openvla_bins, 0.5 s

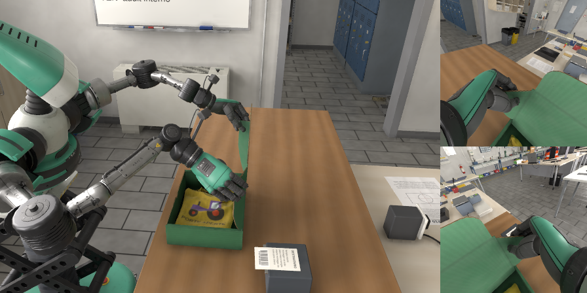R 54 100 935, 61 45 65, 49 43 -76, 6, tips 13 36 125, 21 56 125, 4 57 126, -13 62 124, -28 54 109. L 82 -66 1219, 55 83 -4, -63 39 -67, 4, tips 14 -38 124, 21 -56 125, 4 -57 125, -13 -61 123, -28 -54 109. Base. Camera 1597, 1 -87 -49

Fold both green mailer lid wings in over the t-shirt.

126 126 132 126 164 148 9 128 128 128 128 128 128 128 128 128 128 128 128 128 128 128 125 131 124 128 93 109 0 128 126 128 128 130 127 128 129 127 128 128 128 128 128 128 128 128 128
